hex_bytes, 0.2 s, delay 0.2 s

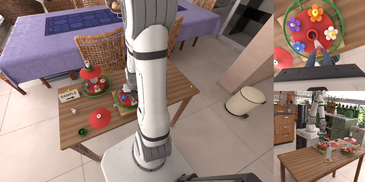R -23 636 442, -1 100 1, 99 1 11, 25. Base. Head -31 52. Camera 740, 0 79 62, 100 0 0

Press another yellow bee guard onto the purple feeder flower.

8426B676B8008027E7BD9800800800800800
